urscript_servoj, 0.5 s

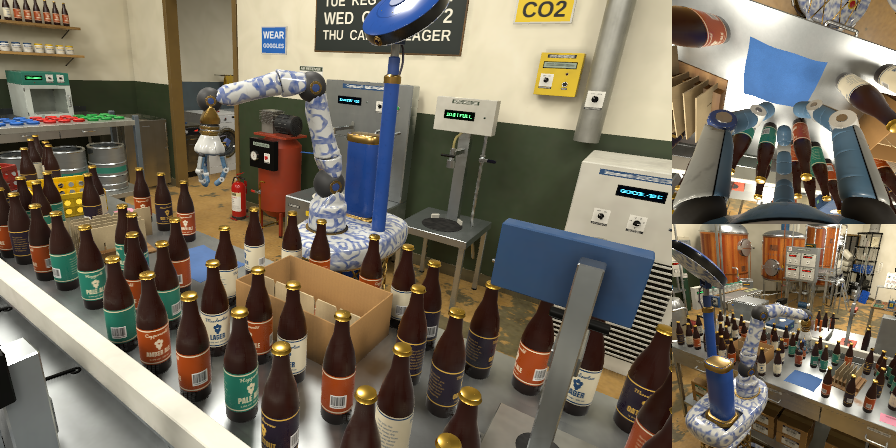R joints 26 8 -7 98 1 72 -108, 413 -214 272, 4 -2 -100, 25 97 -1, 26, tips 0 -21 147, 19 10 146, -18 11 146. Torso joints 585. Base. Camera 1247 885 632, -77 -54 -34, -59 80 5
servoj([0.4465, 0.1327, -0.1142, 1.7070, 0.0234, 1.2576, -1.8810])
rq_move(208)
set_thumb([0.000, -0.021, 0.147])
set_index([0.019, 0.010, 0.146])
set_middle([-0.018, 0.011, 0.146])
set_torso([0.585])
set_base([0.000, 0.000, 0.0000])

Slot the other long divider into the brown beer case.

servoj([0.5485, 0.1961, -0.1644, 1.6022, 0.0445, 1.2960, -2.1258])
